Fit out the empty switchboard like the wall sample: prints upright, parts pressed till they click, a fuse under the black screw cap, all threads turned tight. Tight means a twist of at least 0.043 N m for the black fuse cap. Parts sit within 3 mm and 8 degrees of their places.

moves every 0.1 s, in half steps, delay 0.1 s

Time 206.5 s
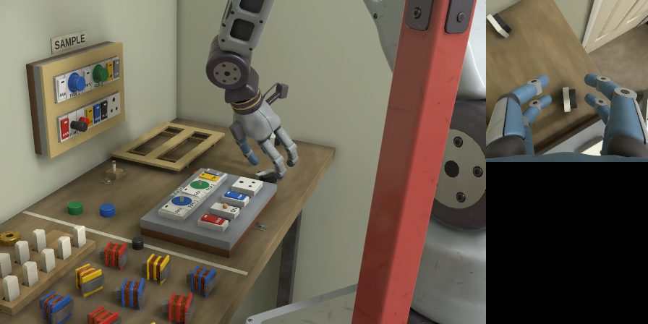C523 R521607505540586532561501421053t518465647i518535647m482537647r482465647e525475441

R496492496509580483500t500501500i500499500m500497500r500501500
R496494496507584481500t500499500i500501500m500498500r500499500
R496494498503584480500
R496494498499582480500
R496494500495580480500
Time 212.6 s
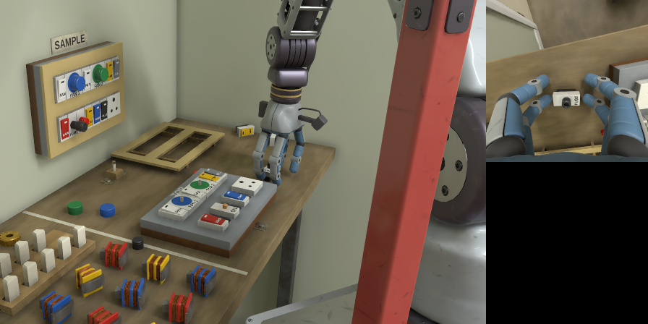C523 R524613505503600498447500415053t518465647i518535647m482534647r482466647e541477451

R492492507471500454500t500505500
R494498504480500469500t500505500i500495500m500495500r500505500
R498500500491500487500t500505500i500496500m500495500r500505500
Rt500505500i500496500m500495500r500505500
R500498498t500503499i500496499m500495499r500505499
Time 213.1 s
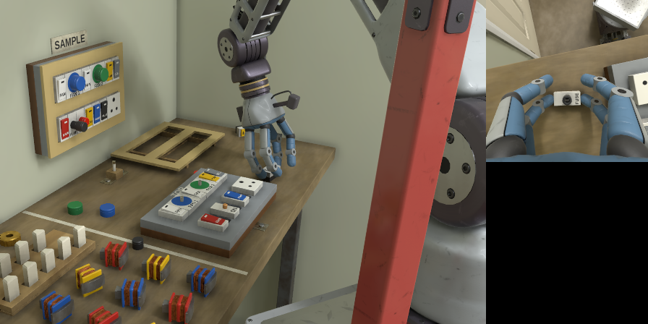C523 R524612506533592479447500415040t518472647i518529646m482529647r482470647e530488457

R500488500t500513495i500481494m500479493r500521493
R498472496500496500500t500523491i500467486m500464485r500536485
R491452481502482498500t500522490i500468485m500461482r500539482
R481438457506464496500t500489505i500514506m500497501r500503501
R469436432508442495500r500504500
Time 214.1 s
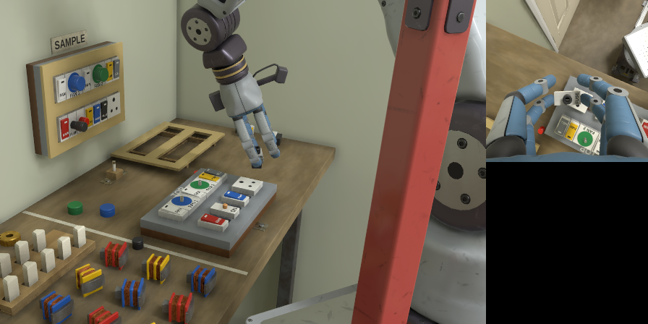C523 R514594483541590513516507401032t518476646i518524647m482529647r482471647e526465428

R451500399494406498500
R451512401492406499500m500490498r500510498
R454528413492416499500r500511497
R463538426492430499500m500489498r500512497
R477536456492456499500m500488497r500512497
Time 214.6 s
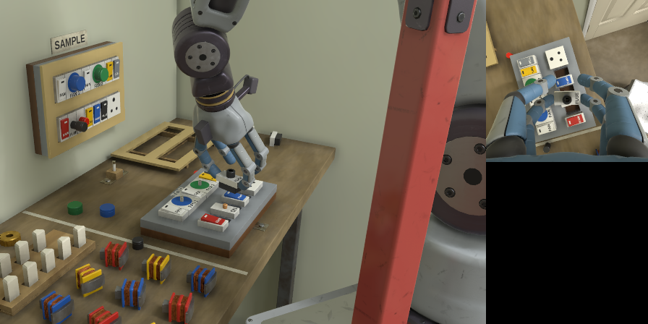C523 R503594461524590535580503440032t518476646i518524646m482528647r482472648e525456408

R490524479m500487497r500513497
R498512496498496500500m500486497
Rr500514496
Rm500485496
Rr500515496
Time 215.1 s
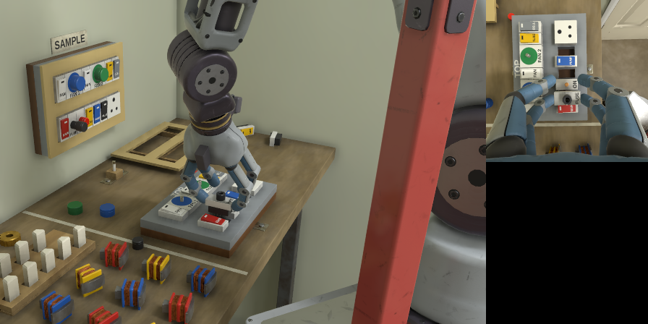C523 R498601452515592537593500464032t518476646i518524646m482528647r482472647e522457407

R500502500m500484496r500515496
R498510502496502502500m500483495r500516495
R498518502490502503500r500517495
R498518502492502503500m500482495
R500512500m500481495r500518495
R500508500r500518494
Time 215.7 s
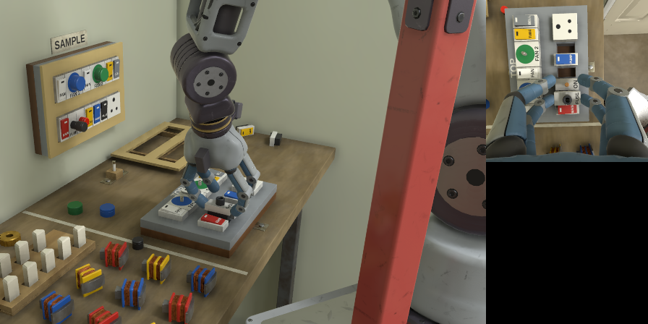C523 R498603453514593533593499462032t518476646i518524646m482528647r482472647e521459409

R500506500m500480494r500519494
R498506500
R500506500m500479494r500520494
Rm500478493
hold
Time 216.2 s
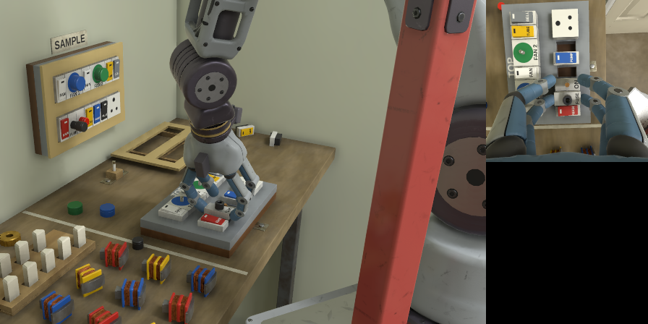C523 R498605453514594533593500462032t518476646i518524646m482528647r482473647e519460410

R500502500m500477493r500521493
Rr500522493
Rm500476492
R500506502r500523493
R500510502m500475492
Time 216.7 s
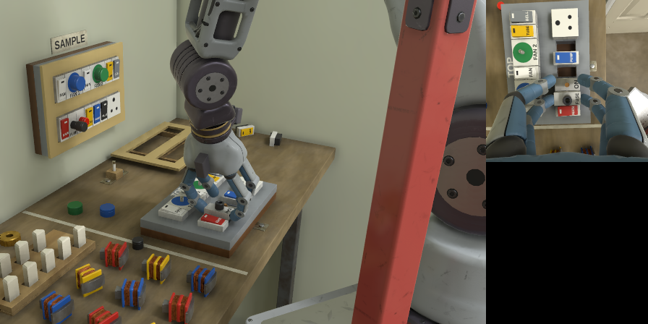C523 R498605453514594533593500462032t518476646i518524646m482528647r482473647e519460410

R500512502r500524492
R500514502m500474492
Rr500525492
Rm500473491
R500504500r500525492
R500498500t500497500i500502500m500475491r500524492
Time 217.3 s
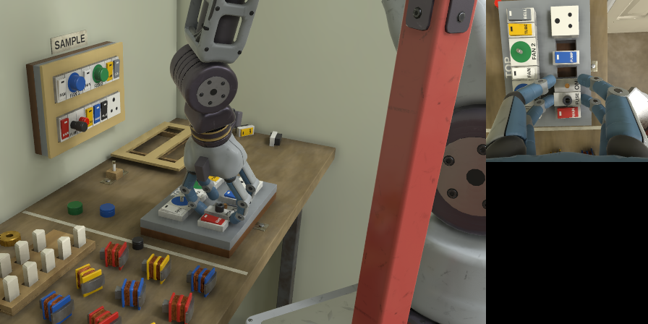C523 R498607453514594532593500462032t518476646i518524646m482528647r482473646e518461411

Rt500494500i500506500m500478492r500520493
Rt500491500i500509500m500482493r500516494
Rt500490500i500511500m500487495r500511495
Rt500489500i500511500m500492496r500506497
Ri500509500m500495497r500504498
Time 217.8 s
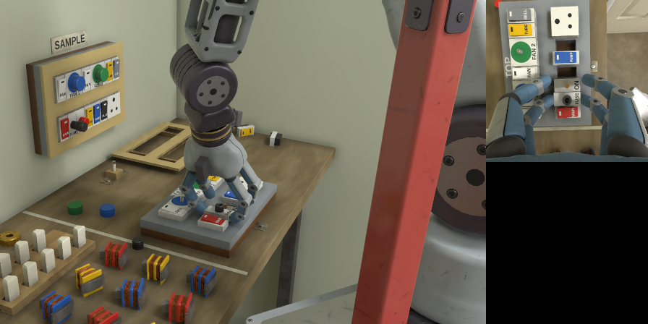C523 R498607453514594533593500462049t518467646i518532647m482528646r482472646e518461411

Ri500505500m500497498r500502499
Rm500500499r500500499
Rm500502500r500497500
Rm500504501r500496500
Rm500505501r500493501
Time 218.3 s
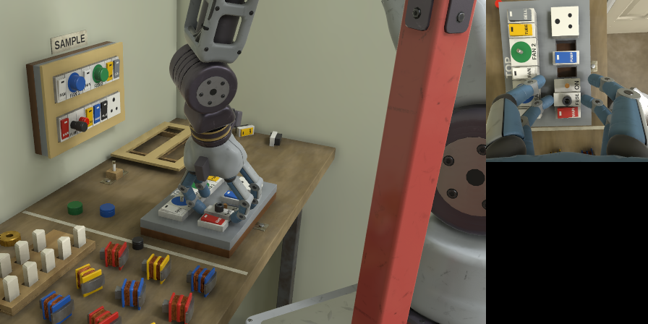C523 R498607453514593533593500462065t518459646i518540647m482530645r482469645e518461411

Rm500508501r500491501
Rm500508501
Rr500495501
Rm500504501
hold
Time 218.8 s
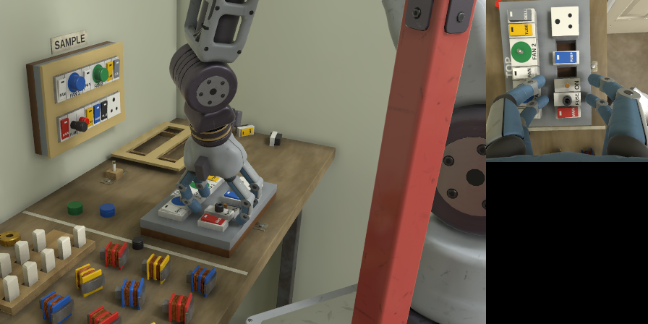C523 R498606453514593533593500462065t518459646i518540647m482540646r482460646e518461411

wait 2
R500494500498500500500t500503500i500497500m500497500r500503500
R500486500t500507500i500493500m500493500r500507500
R500482502498500502500t500510500i500490500m500490500r500510500
R500484502t500511500i500489500m500489500r500511500
R502484502498500502500t500511500i500489500m500488500r500511500
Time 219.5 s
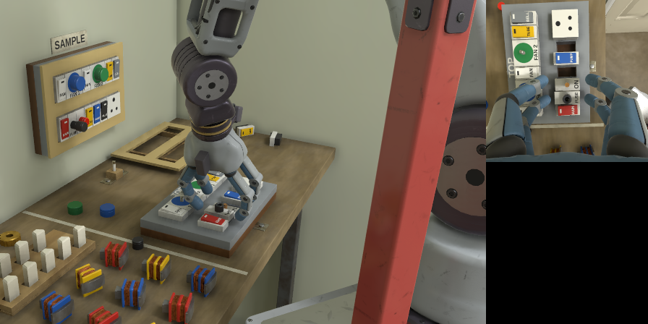C523 R498604453513594532593500463053t518466647i518535647m482535647r482465647e521459410

R502484502496498500500t500511500i500488500m500488500r500512500
R502488502i500492500r500508500
R500496500500500500500t500510497i500485495m500484495r500515495
Rt500501500i500499500m500498500r500501500
Rt500501501i500499501m500499501r500501501
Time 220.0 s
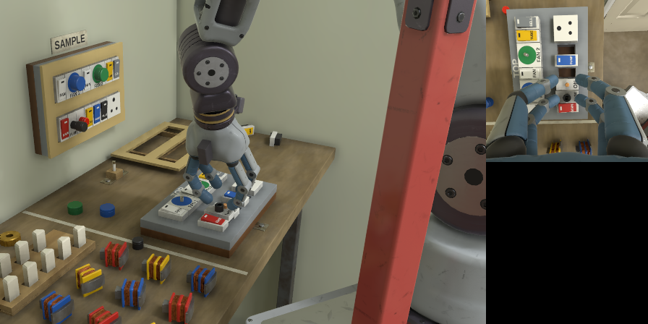C523 R498601453512595530593500463025t518480646i518521647m482521647r482479647e524457409

Rt500511496i500485494m500484494r500515494
Rt500500501i500501501m500500501r500499501
Rt500498501i500503501m500504501r500497501
Rr500491503
Ri500503501
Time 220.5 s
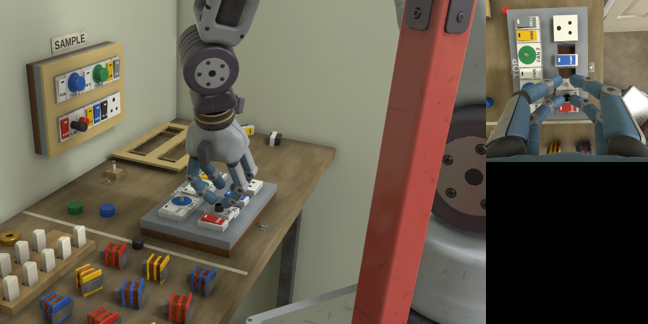C523 R498601453512594530593500463014t518484646i518514645m482513646r482486645e524457409

R500502500r500499501
R500510500
R500518500
R502524502
R502526504
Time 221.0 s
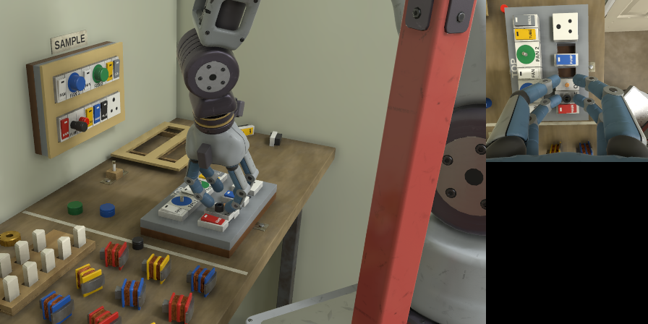C523 R498603453512594530593500463018t518483646i518517646m482517646r482483647e522458410

R502534506m500500501
R502536506
R504534504500500498500
Rm500499504r500499503
R502532504
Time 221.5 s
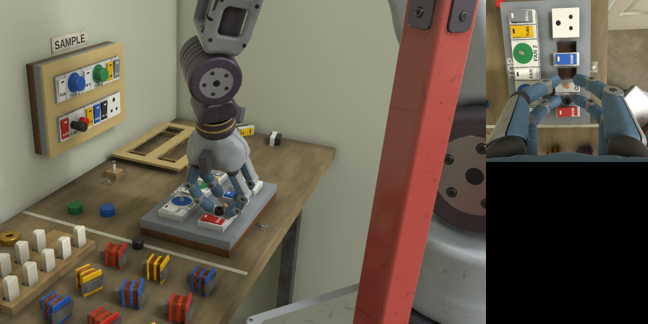C523 R498605453511595529593501463018t518483646i518517646m482518644r482482644e521459412

Rm500500505r500500504
R502530504
R502520504m500500506r500500505
R500508502m500501506
R500488506506504498500r500500504
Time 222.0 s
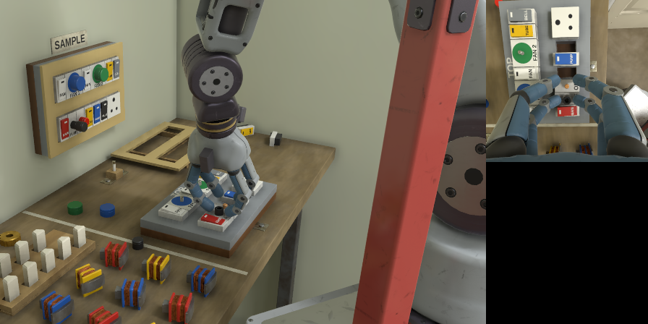C523 R498605453511595528593501463018t518483646i518517646m482517645r482482645e522459412

R505472514506512500500t500498500i500502500m500504503r500498502
R517464541508534503500t500494500i500506500m500507501r500495500
R527468568509558509500t500493500i500507500m500507498r500493498
R535480592511578513500m500505497
R539488599511586515500
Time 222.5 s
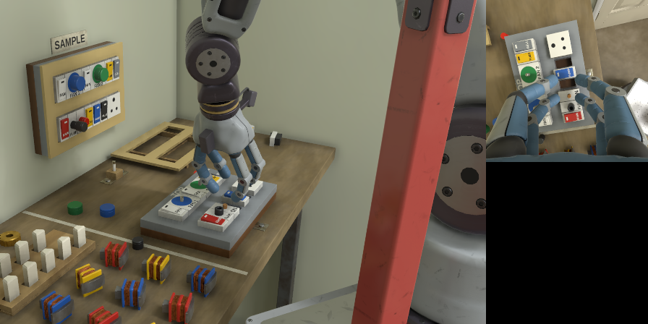C523 R501599461515594529582505443028t518478647i518522646m482522649r482478648e527457412

R541496603511590517500t500499500r500499499
R539500603511590517500i500501500
R537504602511590517500
R533504602509588517500
R533506602509588517500
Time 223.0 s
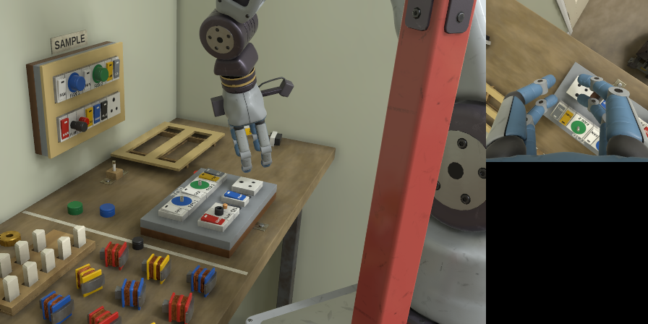C523 R511598487522595523515520403033t518475647i518525646m482525647r482476647e530462427

R531508604507586518500
R529508604505586518500
R527508604505586518500
R525510604505584518500
R526510606503582518500
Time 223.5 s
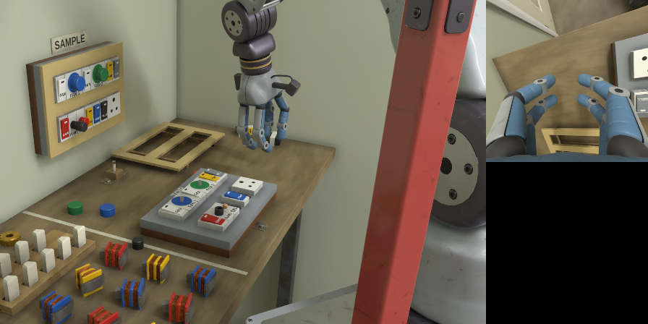C523 R519599513520597511439521424033t518475647i518525646m482525647r482476647e535473445

R526512608503582518500
R524514609501582520500
R524518609501578520500
R523520603501572520500
R518520577501554514500
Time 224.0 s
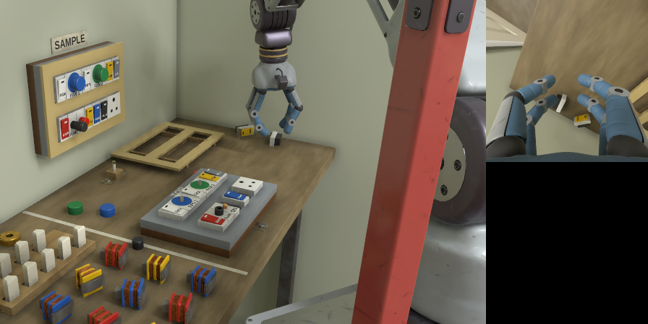C523 R524603541508600501401508486033t518475647i518525646m482525647r482476647e541491463

R510516549501534510500
R504510524
R503504508500504502500
hold
hold
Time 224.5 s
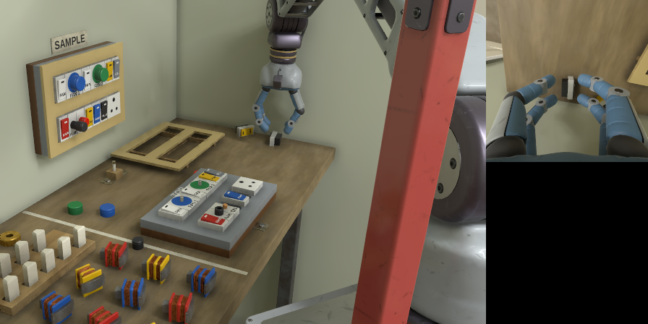C523 R526606553500600500401500514033t518475647i518525646m482525647r482476647e545502470

R496516498500508500500
R494534498500514500500
R494542498500512500500
R498536498t500502500i500499500m500498500r500502500
R500526500t500505500i500496500m500494500r500505500
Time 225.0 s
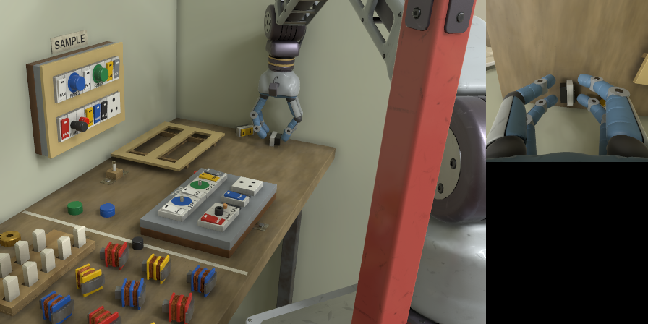C523 R525612553500600499402500521033t518475647i518525646m482525647r482476647e544505472

R500518500
R500508500t500505500i500496500m500495500r500505500
Rt500501500i500499500m500498499r500501500
Rt500507497i500490496m500488495r500511496
R500498500t500514494i500479491m500477490r500523490
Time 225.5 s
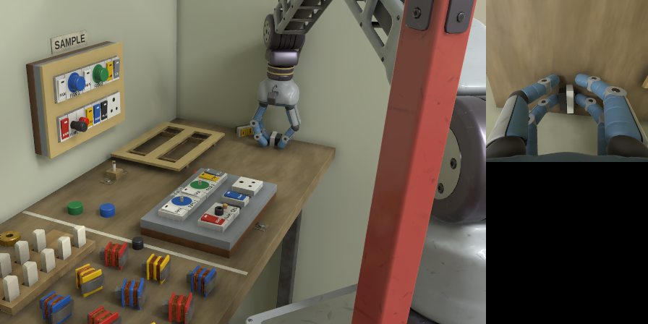C523 R525616553500600500402500522023t518481647i518521646m482520647r482479647e544507472

R500482500t500518492i500474488m500471486r500529486
R500464500t500512495i500482492m500472487r500528487
R500452500t500489505i500514507m500500501r500501501
R500456500
R500470502
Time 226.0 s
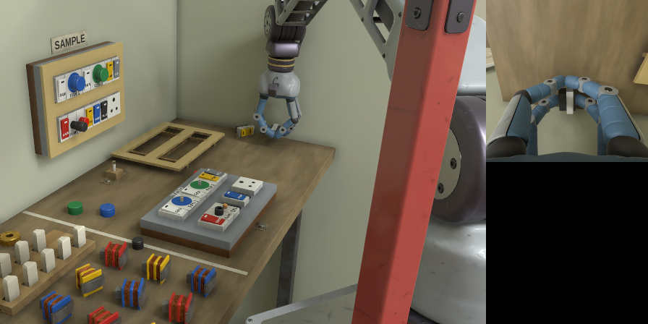C523 R525610553500600500402500522000t518491643i518505641m482519646r482481646e544504471

Rm500498500r500503500
Rr500504500
hold
R500500496500498500500m500496499r500504499
R496502476500484500500r500505498
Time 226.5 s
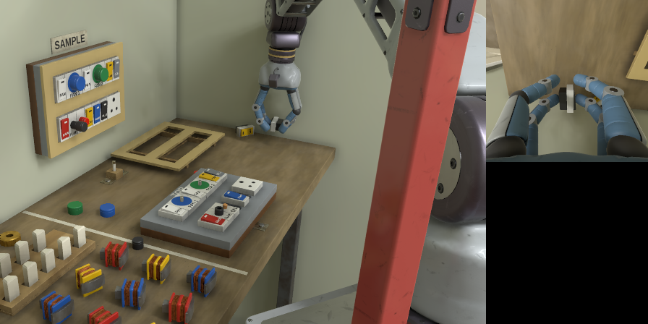C523 R525606553500600500402500522020t518482647i518518647m482521647r482480648e544502470

R490502451502464498500m500495499
R482504419502440498500
R477506399500424498500m500494498
R478510393500420498500r500505498
R481516405500428498500
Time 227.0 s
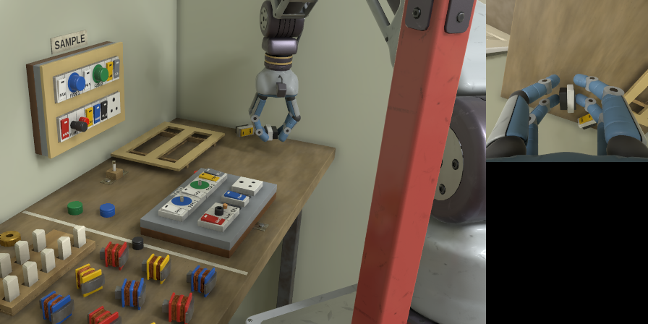C523 R522607538501600501401501483020t518482647i518518647m482520648r482481647e542490463

R487530435500450498500m500494498
R492540467500474498500m500493498r500506498
R497538488498490498500
R500524498t500498500i500502500m500495498r500505498
R500512502t500495500i500505500m500499498r500501498
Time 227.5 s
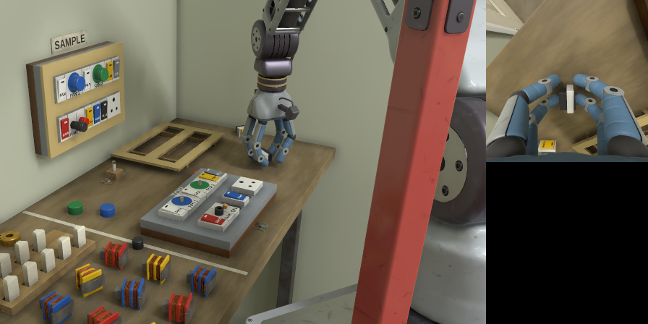C523 R520614523502600501415502447020t518482647i518518647m482520647r482480647e539486458

Rt500492500i500508500m500503498r500496498
Rt500490500i500510500m500509499r500491499
Rt500492500i500508500m500510500r500490500
Rm500508501r500492501
Rr500496501
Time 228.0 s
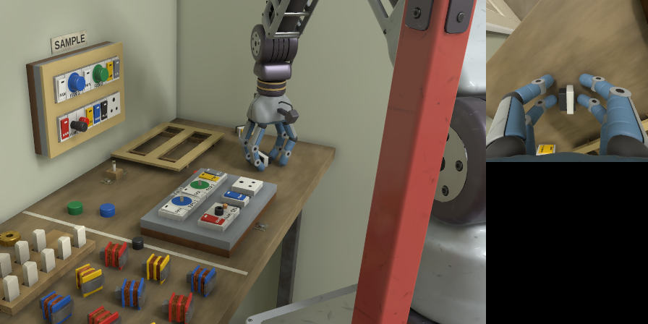C523 R520616523502600501415502447041t518471647i518528647m482527645r482473645e539487459

Ri500501500
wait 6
R500492500
R500484500500502500500
R498468498502510500500
R496460498502522500500t500498500i500502500m500502500r500498500
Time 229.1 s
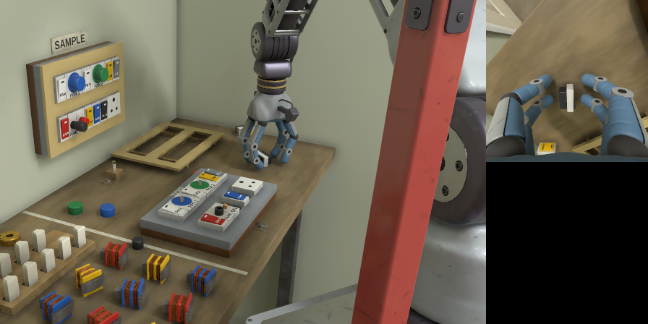C523 R520614523502600501415502447045t518469647i518530647m482530646r482469646e539486458

R492464497502550500500t500497500i500504500m500504500r500497500
R486478495502576500500
R482488495504592500500i500502500
R482490497506596498500
R482492501506598500500
